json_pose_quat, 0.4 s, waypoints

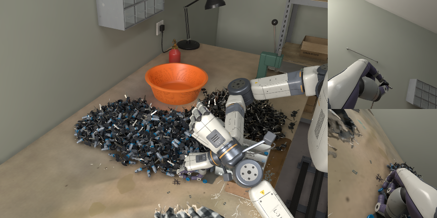R 542 74 2, 28 -15 -95, 94 25 24, 7, tips 18 31 106, 18 63 107, 6 44 74, -10 40 66, -21 39 60. L 500 212 421, 47 -88 5, -61 -36 -70, 0, tips 15 -38 124, 16 -52 125, 6 -45 63, -10 -43 56, -22 -42 50. Base. Camera 415 992 908, 20 -82 -54, -97 -24 1
{"right": {"position": [0.542, 0.074, 0.002], "rotation": [0.157, 0.611, 0.776, 0.030], "gripper": 0.007, "thumb": [0.018, 0.031, 0.106], "index": [0.018, 0.063, 0.107], "middle": [0.006, 0.044, 0.074], "ring": [-0.010, 0.040, 0.066], "little": [-0.021, 0.039, 0.060]}, "left": {"position": [0.500, 0.212, 0.421], "rotation": [0.109, 0.412, -0.554, 0.715], "gripper": 0.000, "thumb": [0.015, -0.038, 0.124], "index": [0.016, -0.052, 0.125], "middle": [0.006, -0.045, 0.063], "ring": [-0.010, -0.043, 0.056], "little": [-0.022, -0.042, 0.050]}, "base": [0.000, 0.000, 0.000]}

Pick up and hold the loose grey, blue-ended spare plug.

{"right": {"position": [0.542, 0.074, 0.001], "gripper": 0.000, "thumb": [0.018, 0.036, 0.106], "index": [0.019, 0.058, 0.107]}, "left": {"thumb": [0.020, -0.063, 0.113], "index": [0.022, -0.026, 0.111], "ring": [-0.011, -0.043, 0.056]}}
